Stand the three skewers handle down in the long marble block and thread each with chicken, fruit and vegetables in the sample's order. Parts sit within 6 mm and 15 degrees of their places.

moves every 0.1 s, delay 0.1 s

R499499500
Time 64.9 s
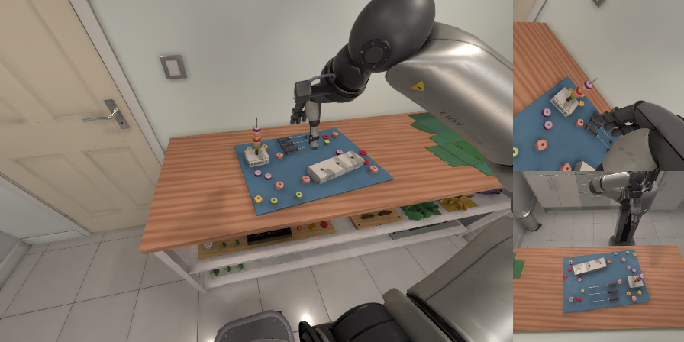C546 R524551329500600500478500597081t513490603i518589604m503590605r489590602e589542274

R499497500
R499491499e500492500
R499482499e500483500
R499473499e500475500
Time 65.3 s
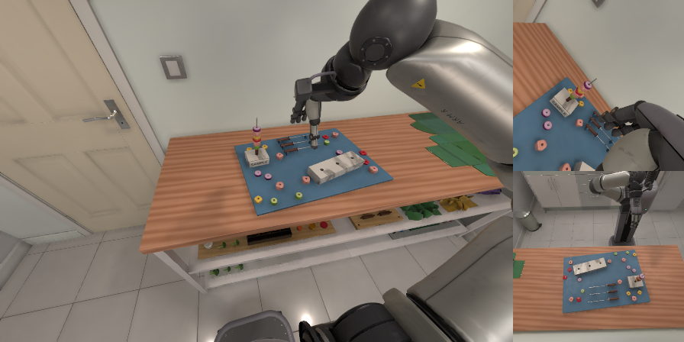C546 R524551329500600500478500597081t513490603i518589604m503590605r489590602e588543274

R498467499e499471500
R498469499e499471500
R499471500e500472500
R499472500e500472500
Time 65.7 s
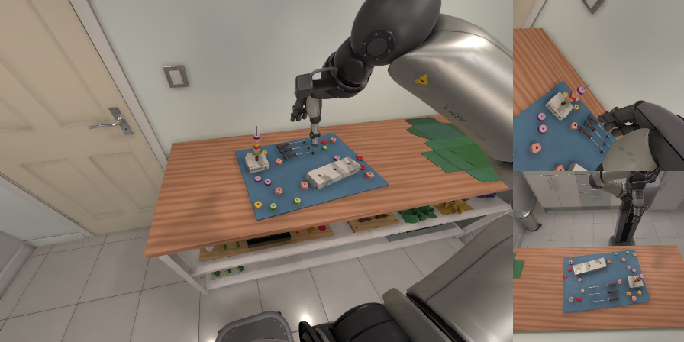C546 R524550329500600500478500597081t513490603i518589604m503590605r489590602e588542274

R499471500e500472500
R499473500e501473500
R499479499e502477500
Re502486500
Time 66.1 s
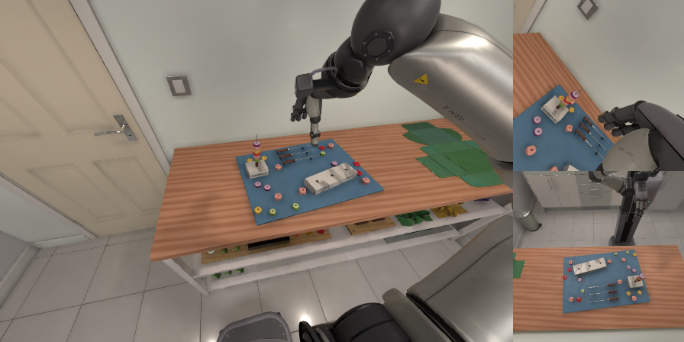C546 R524550329500600500478500597081t513490603i518589604m503590605r489590602e588541274

hold
R499499500
hold
hold
hold
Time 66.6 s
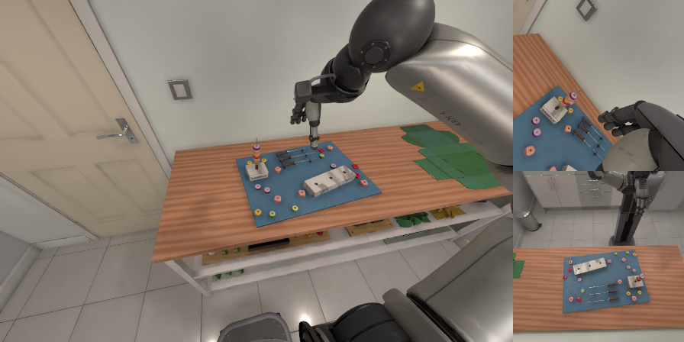C546 R524551329500600500478500597081t513490603i518589604m503590605r489590602e589542274

hold
B503494499
B508484498
B515473496
B520463495
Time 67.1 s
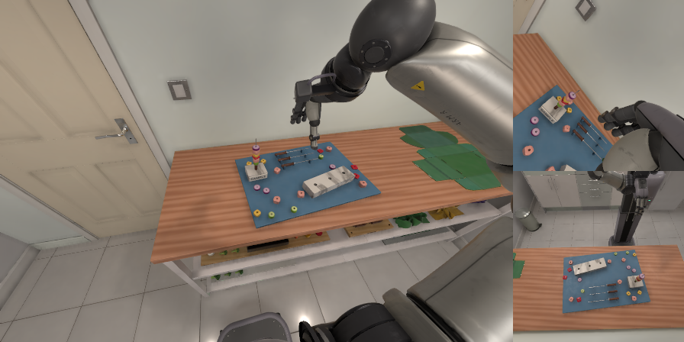C546 R525551329500600500478500597081t513490603i518589604m503590605r489590602e592542276

B525454494
B528448493
B530444492
B530442492
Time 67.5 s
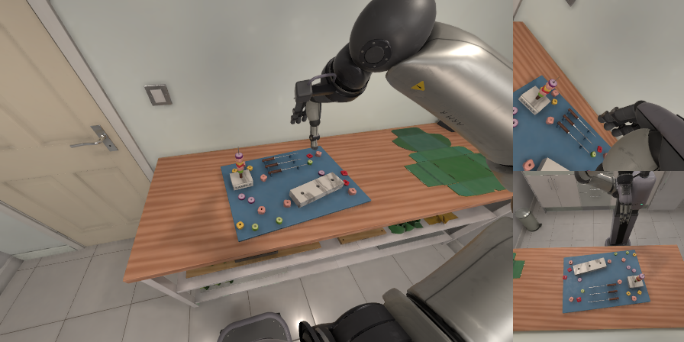C546 R524551329500600500478500597081t513490603i518589604m503590605r489590602e589542274

B529443492
B528447493
B525453494
B521461495
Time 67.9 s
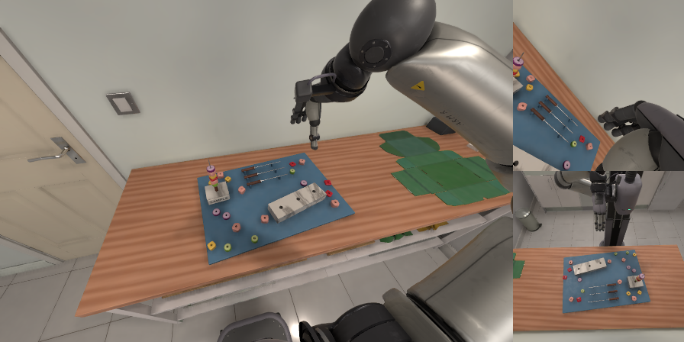C546 R524551329500600500478500597081t513490603i518589604m503590605r489590602e590542275

B516470496
B511480497
B505491498
hold
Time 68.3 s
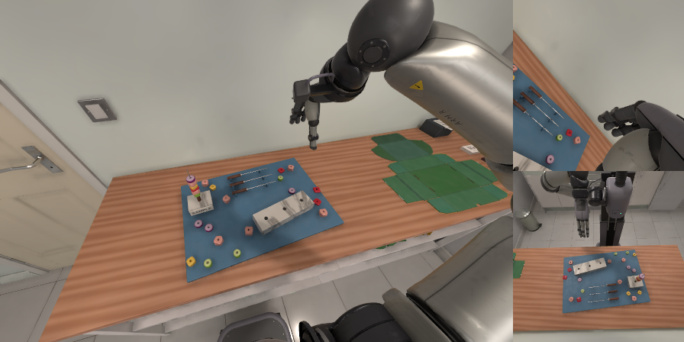C546 R524551329500600500478500597081t513490603i518589604m503590605r489590602e587541273

hold
hold
hold
hold
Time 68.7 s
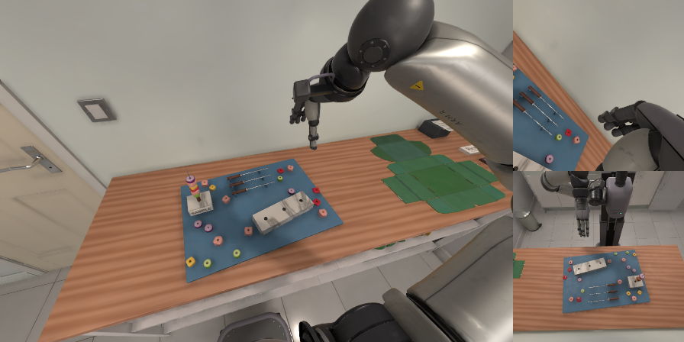C546 R524551329500600500478500597081t513490603i518589604m503590605r489590602e589542274

hold
hold
hold
hold
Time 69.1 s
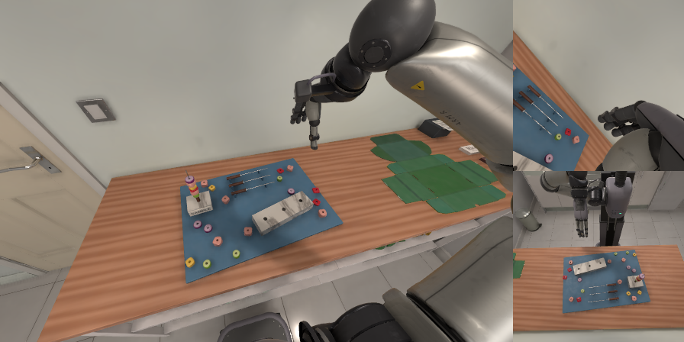C546 R524551329500600500478500597081t513490603i518589604m503590605r489590602e589542274

hold
hold
Rr500499500
Ri501500500r500485501
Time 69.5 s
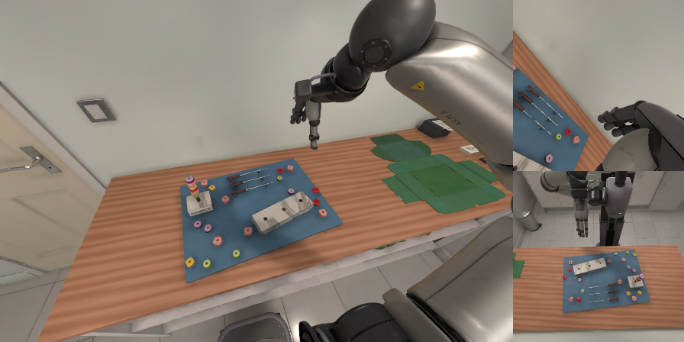C546 R524551329500600500478500597081t513490603i518589604m503590605r489590602e589542274

Ri502500500m501500500r501459492
Rm502500500r502447467
Rr502463457
Rr502484466
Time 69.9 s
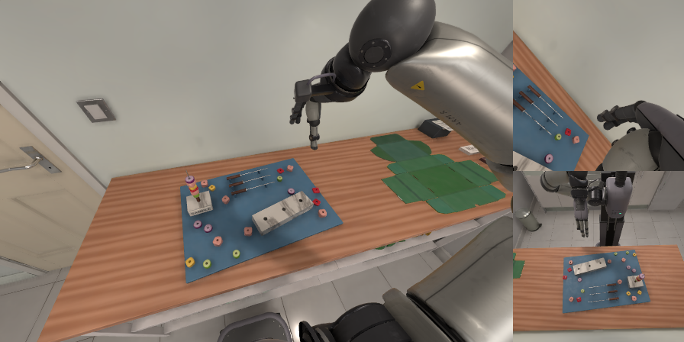C546 R524551329500600500478500597081t513490603i520589604m505590605r491534567e589542274

hold
Rr500499494
R498500500t500503501i500495501m500497500r500501496
R493507505t500511501i500486501m500488500
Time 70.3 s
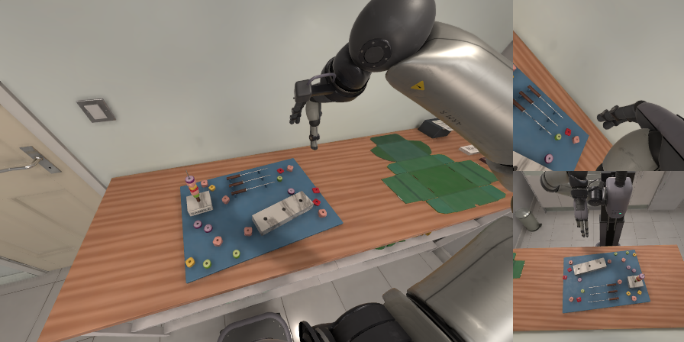C546 R524551329500600500478500597081t513491604i520586605m505588605r492533557e589542274

R487516511t500511501i500486501m500488500
R480530519500499503500t500513500i500489500m500488500
R476543524501498506500t500510500i500489500m500488500
R477555525501497510500t500512500i500489500m500488500
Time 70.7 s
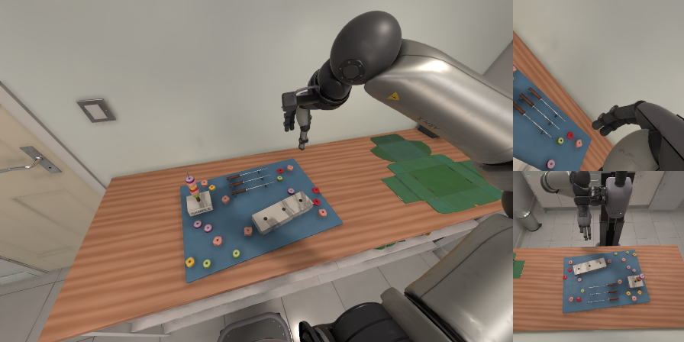C546 R519560334497600500477499597055t513505605i520571606m505574605r492534556e587543277

R480561523501496511500t500513500i500489500m500488500
R481564522501496512500t500512500i500495500m500489500
R481564522501496512500t500505500i500495500m500495500
R480564523501497513500t500503500m500496500
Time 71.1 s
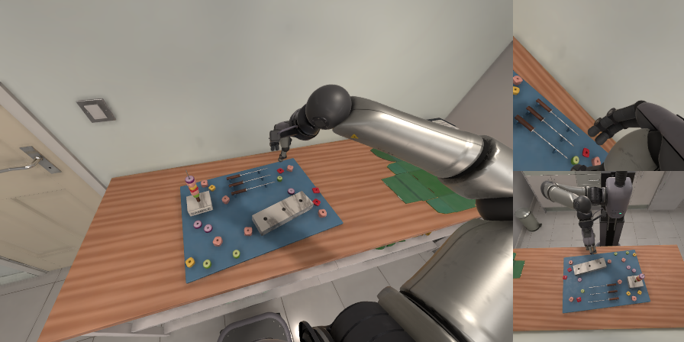C546 R512581343484599501473495596031t513518605i520561606m505560605r492534556e589551281

R479564524502497513500
R479563525502497513500t500506499i500496499m500496499r500500498
R479563526502496512500t500502500i500499500m500499500r500500499
R478562526501496512500
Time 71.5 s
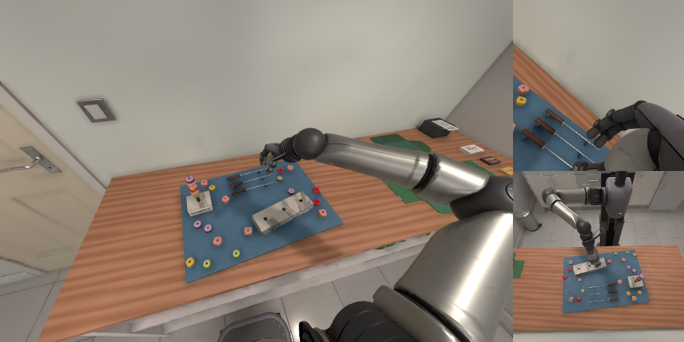C546 R505602351470595501470489595024t513521604i520557605m505557605r492534555e587557286

R477563526501496512500m500501500r500500501
R477562526502497512500e480527527
R477563525502497512500e477534528
R476561523502497512500e476540526
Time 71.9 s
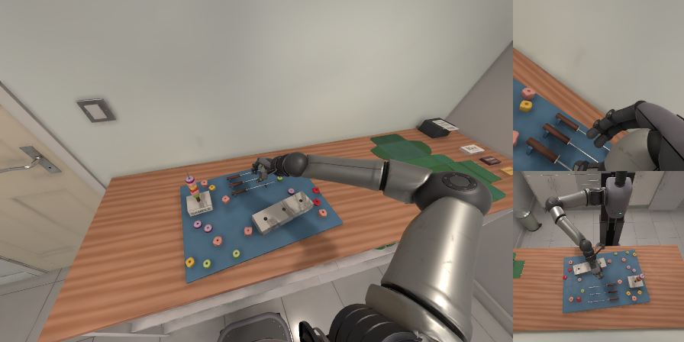C546 R496626361455589501468483593026t513520605i520558606m505558605r492534556e581565295

R476557519501497512500e478544522
R479547514501498508500
R483535509501499505500
R489520504
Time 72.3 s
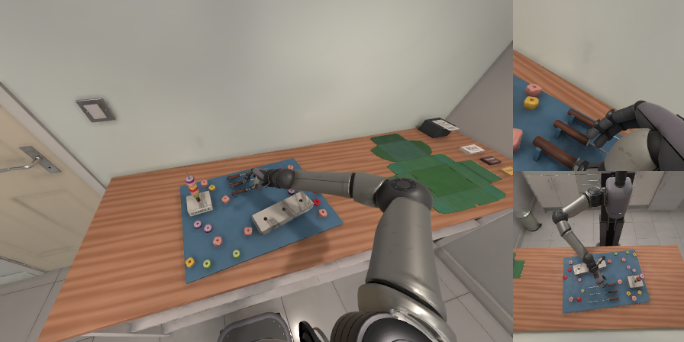C546 R489642365447585500467480592026t513520605i520558606m505558605r492534556e574578302

hold
hold
hold
hold
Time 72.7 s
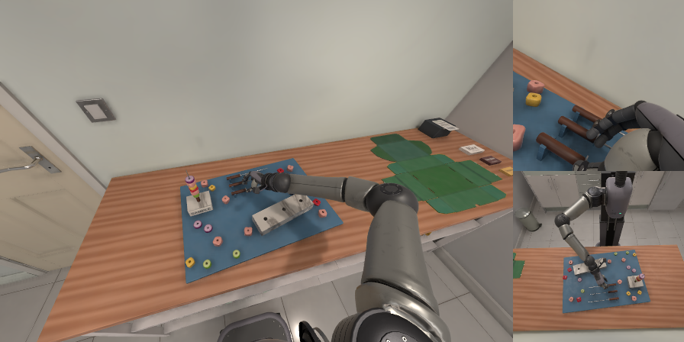C546 R488643366447585500467479592026t513520605i520558606m505558605r492534556e573581302

hold
hold
R499498499
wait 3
R498502500500499500500
R496505501
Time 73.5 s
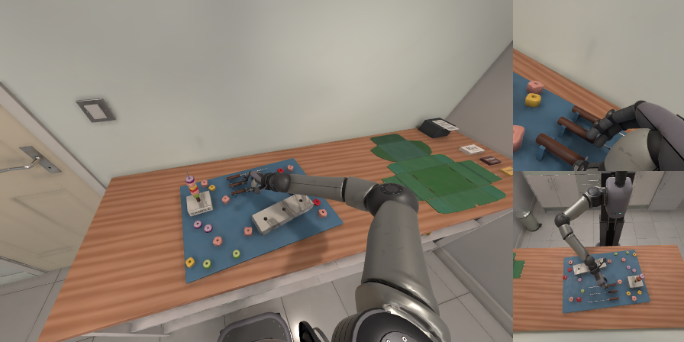C546 R488643366447585500467479592026t513520605i520558606m505558605r492534556e572581302

R494509501
R493511500
R491513500
R490514499t500505500i500495500m500496500
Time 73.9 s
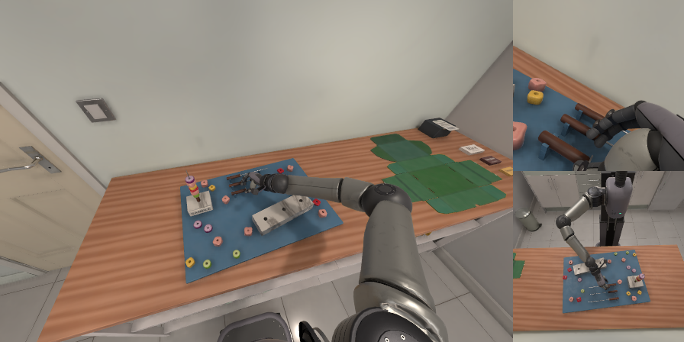C546 R486647366447585500467479592026t513520605i520558606m505558605r492534556e570583303

R491512499t500506500i500494500
R494509499t500506500i500494500m500495501
R496505499t500505499i500493499m500495500
Rt500505500i500494500m500495500
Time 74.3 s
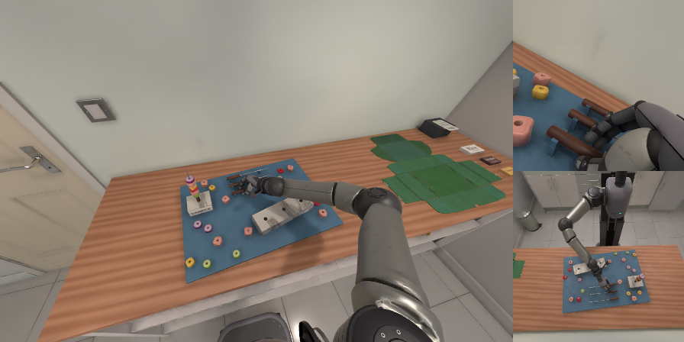C546 R484650366447585500467479592013t513526605i520551606m505553606r492534556e569587304

R498500499t500503500i500499500m500494500
Rt500499500m500495500
Rt500503499i500496499m500499499
Rt500508497i499493498m500498498r500500499
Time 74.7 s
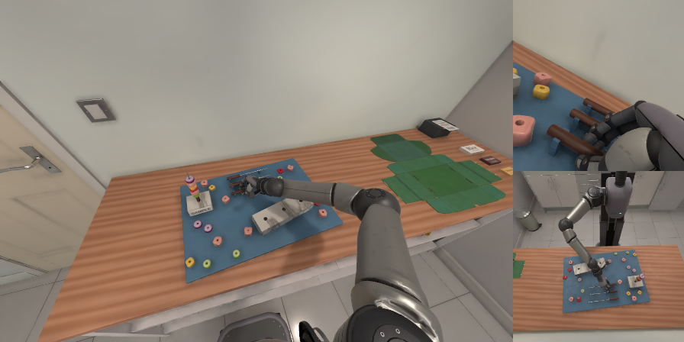C546 R483651366447585500467479592011t513526605i520550606m505549606r492534556e568587304

R500499499t501513496i499492498m500497497r500500497
R501497499500500499500t501514496m500495498
R501489499t501513496
R500479499500501497500r500500498
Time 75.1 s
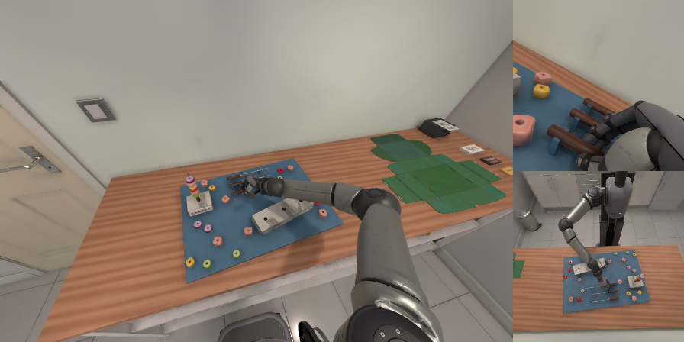C546 R484650366447585500467479592009t513528604i521549606m506550605r492534553e569586304

R498472498501502491500i498492497r500500498e501477502
R498469498501504485500
R498468496501506480500r500500498
R498468495501507477500
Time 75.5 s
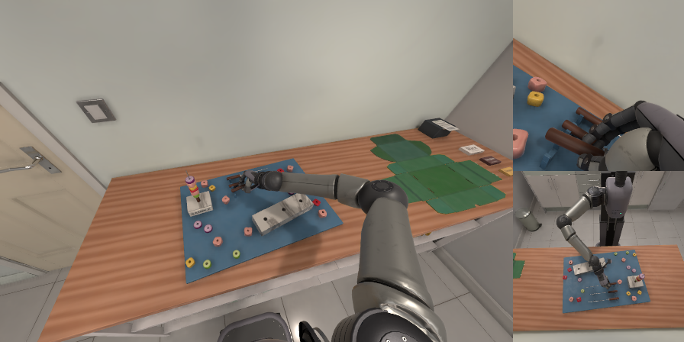C546 R484641366459591502468483593009t512528604i520549606m506550605r492534551e568578305

R499468493501507477500m499495497r500500498
R500468491501507476500
R503470489501507477500t502512496r500501498
R505473486501507477500
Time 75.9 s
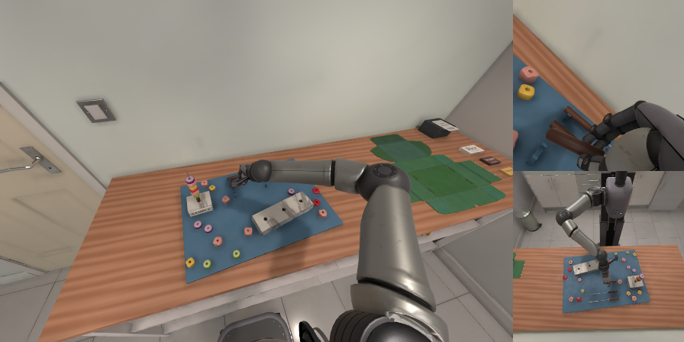C546 R485631364486599506472490596009t512528604i520549606m505549605r492534549e563567307

R507480481501507477500
R509486478501507476500
R511492475501507476500t503512496m500495498r499501499e482485502
R512495474501507477500e481487502
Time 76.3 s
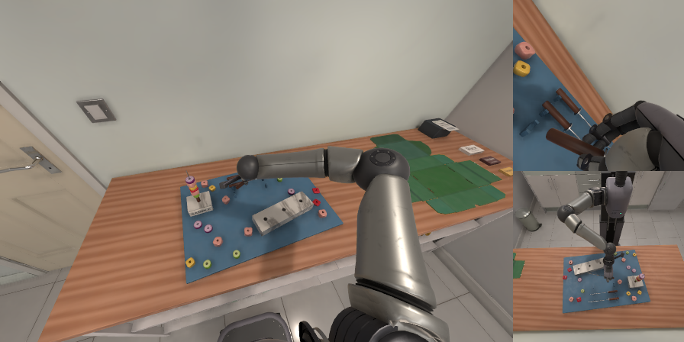C546 R489625357514599507478496598009t512528604i520549606m505549605r492535548e557559307

R513497473501507477500
R513498473501507477500
R513498473501507476500
R513499474501507477500
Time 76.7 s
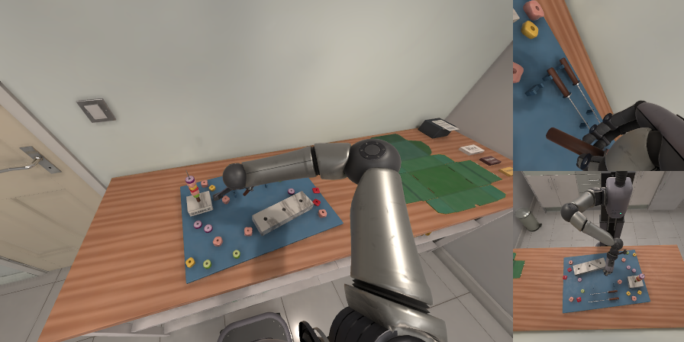C546 R496624347543590506487500599009t513528604i520549606m505549605r491536547e550554308

R513501474501507477500
R513504474501507477500
R512507474501507476500
R512510475501507477500e461497500
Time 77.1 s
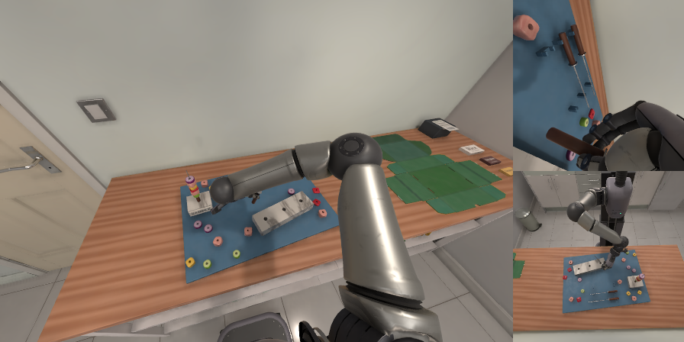C546 R501625339566575502495501600009t513528604i520549606m505549605r491536547e540553309

R511513477501506478500e457495497
R510513479501506480500e458495495
R510513481500505485500e465498495
R509511484500503490500e475497495
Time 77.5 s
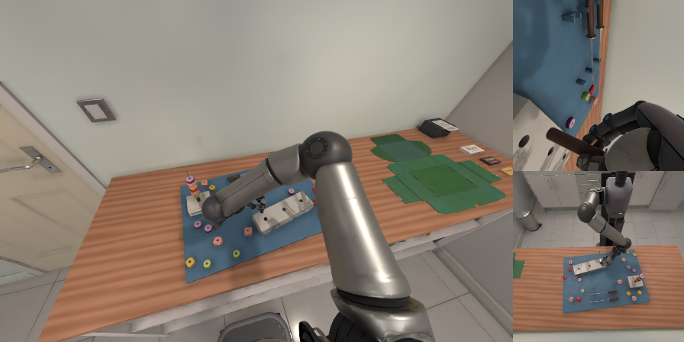C546 R505630332581559498502501600009t513528604i520549606m505549605r491536547e527551308

R506507490e485496496
hold
hold
R500500499
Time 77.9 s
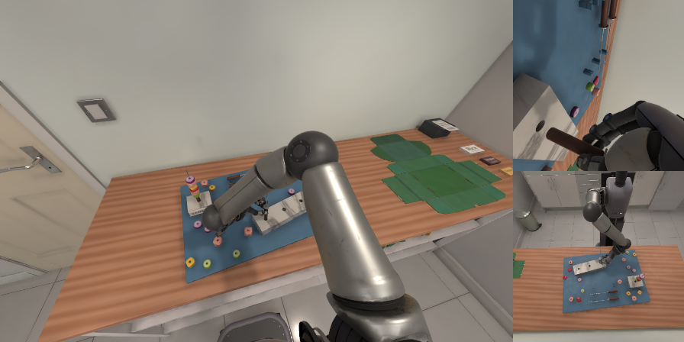C546 R506631330582557498502501600009t513528604i520549606m505549605r491536547e523550307

R500500499
hold
R500500499501501502500
R502500500501501504500
R502500500502501505500
R502501500
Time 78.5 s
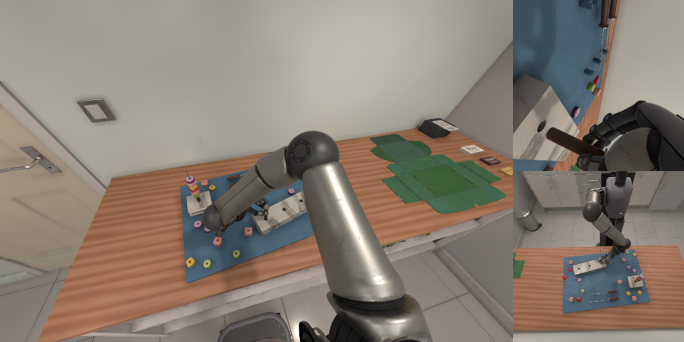C546 R507631330580560497503500600009t513528604i520549606m505549605r491536547e524550307

R501503500
R500505500
R499507500
R499507499
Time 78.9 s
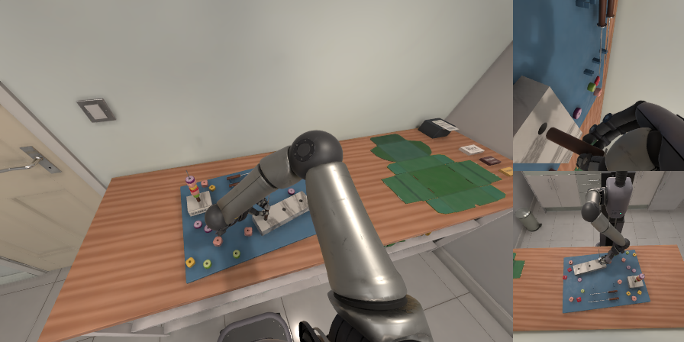C546 R507633330579561498504499600009t513528604i520549606m505549605r491536547e524551307

R499506499
R500504499
R500505499
R500506499
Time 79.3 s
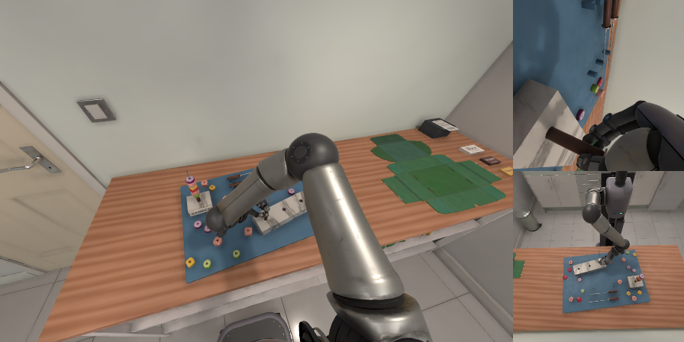C546 R507635330579561498504499600009t513528604i520549606m505549605r491536547e524552308

R499506499
R499506499m500496499
R499506499
R500507499
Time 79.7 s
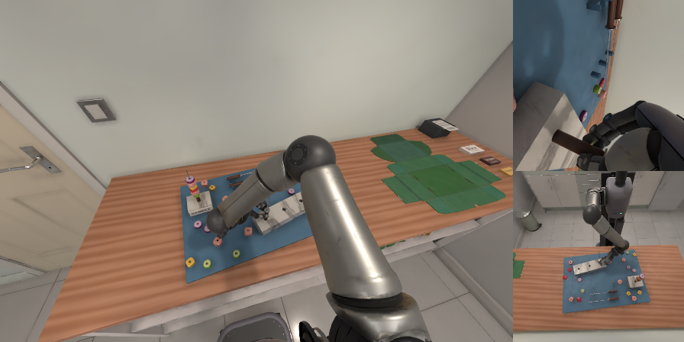C546 R507637330579561498504499600009t513528604i520549606m505549605r491536547e523554308

R500507499
R500507499
R499507499
R499506500
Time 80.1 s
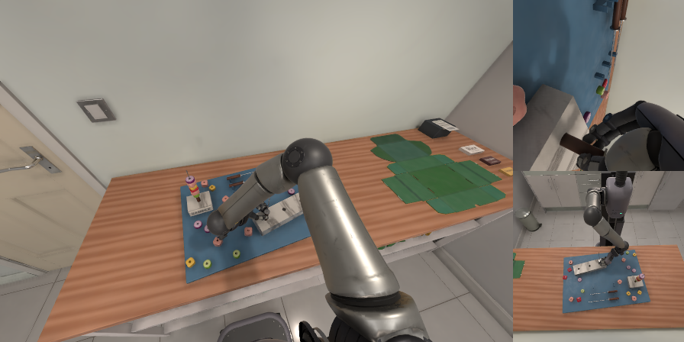C546 R507640330579561498504499600009t513528604i520549606m505549605r491536547e522556308

R500506500
R500506499
R500505499
hold
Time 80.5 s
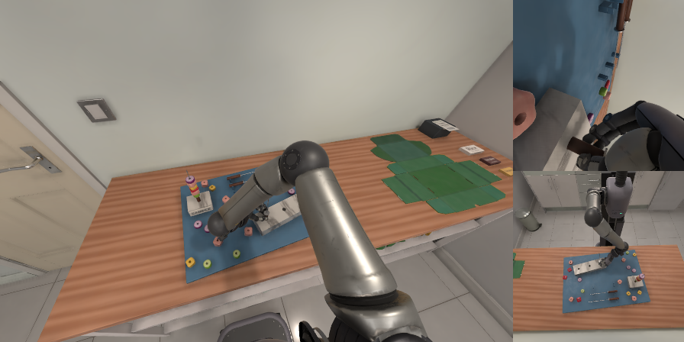C546 R507642330579561498504499600009t513528604i520549606m505549605r491536547e521558309

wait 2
Rt501507498i499496498m500498499
R499500500t500501500i500499500m500499500
Rt500499500i500501500m500501500
R496499500t500498500i500503500m500503500
R488496501t500497500i500504500m500504500
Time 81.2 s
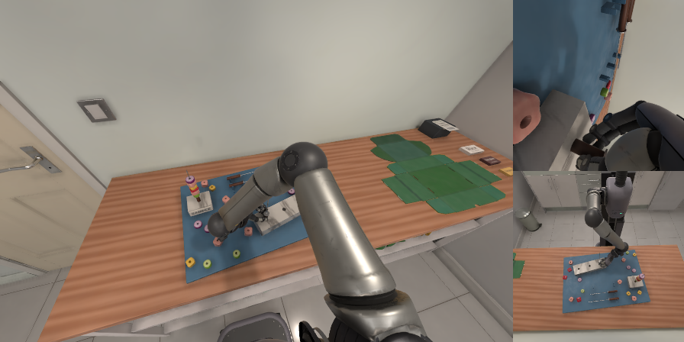C546 R507642330579561498504499600012t512526605i520550606m505550605r491536547e521558309

R479492502500499502500t501493500i500509500m500508500r500499502
R474487506500496508500t500492500i500509500m500509500r500499504
R474483509501494515500t500495500r501498505
R478479514502492520500r501499505
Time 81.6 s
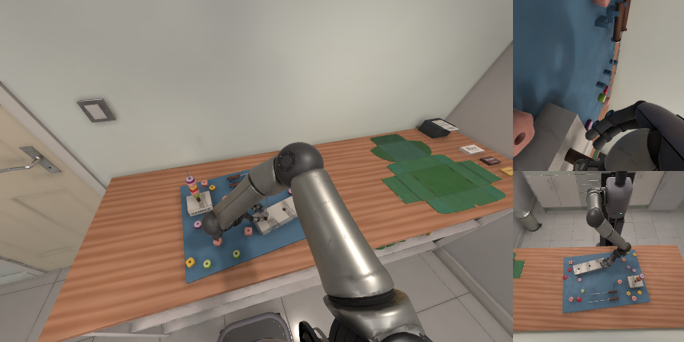C546 R499639332575567500500499600029t512518605i520560606m505560605r491535550e520556308

R482476517502491522500t500502500i500499500m500499500r500499504
R487474520502491522500r500500503
R491474523502490522500
R494474525502490523500r500500501
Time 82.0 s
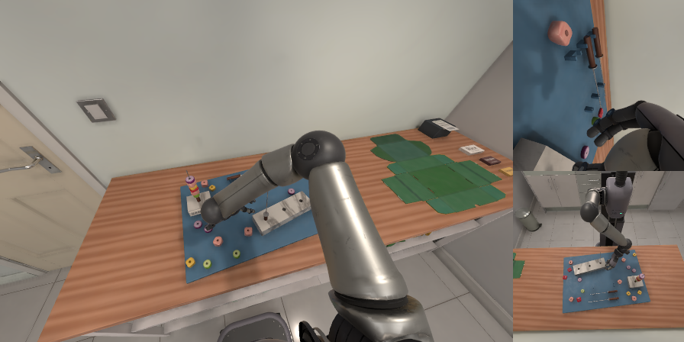C546 R494633338557581508492496600027t513520605i520559606m505559605r492534555e531548307

R497475526502491523500
R498477527502491523500
R498480529502491523500e547503495
R497484531502490523500e543510496
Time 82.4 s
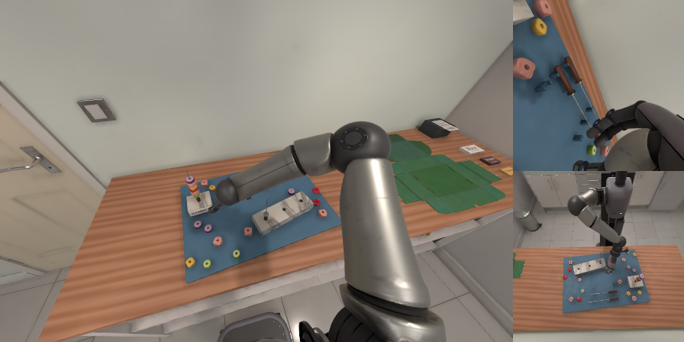C546 R492625348532593515482491598026t513520605i520559606m505559605r492534555e546545305

R497488533502490522500e540514496
R497494534502491522500
R497499534502491523500
R497506533502491523500
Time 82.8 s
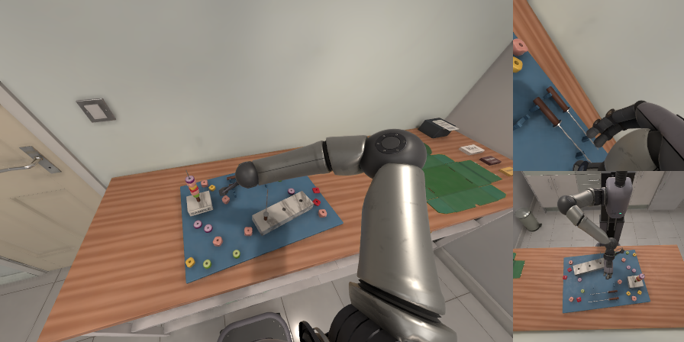C546 R490622359505598519475483595026t513520605i520559606m505559605r492534555e558551304

R497511532502491523500
R496518528502491523500
R496524523502490523500
R496530518502490523500
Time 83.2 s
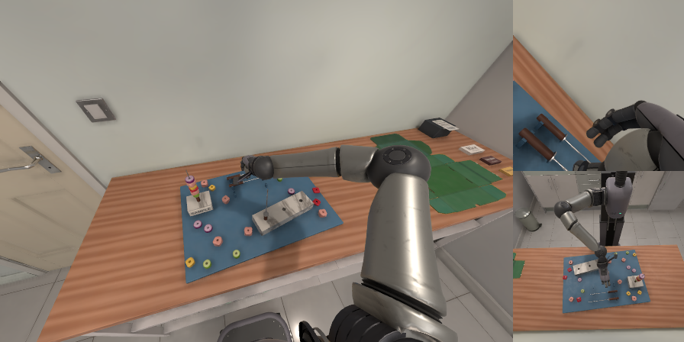C546 R488626370477595520471474592026t513520605i520559606m505559605r492534555e565561305

R496533513502490523500
R496534509502491522500
R497533506502492520500
R498529503501495514500
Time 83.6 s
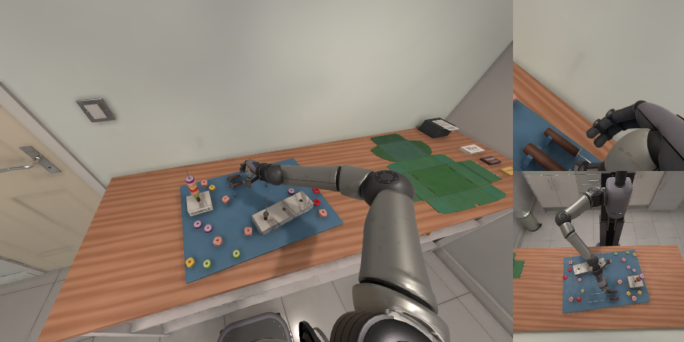C546 R485638375448584517469463587026t513520605i520559606m505559605r492534555e569582304

R499525502501497509500
R499516500
hold
hold
